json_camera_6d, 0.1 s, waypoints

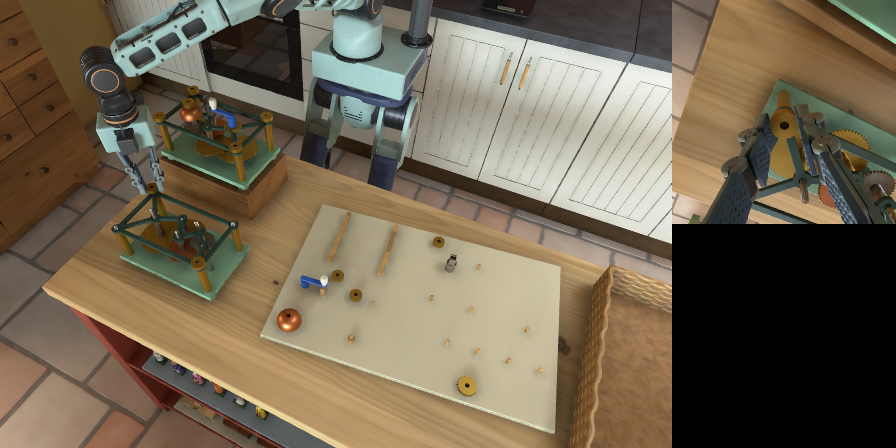R -415 -92 1029, -1 63 77, 96 -20 17, 25. Base. Camera 1703, 1 -63 -77
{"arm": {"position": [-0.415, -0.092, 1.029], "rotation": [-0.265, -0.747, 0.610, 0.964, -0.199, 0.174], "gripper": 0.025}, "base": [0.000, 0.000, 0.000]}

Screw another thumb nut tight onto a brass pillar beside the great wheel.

{"arm": {"position": [-0.414, -0.090, 1.027], "rotation": [0.237, -0.749, 0.619, 0.972, 0.188, -0.143], "gripper": 0.015}, "base": [0.000, 0.000, 0.000]}
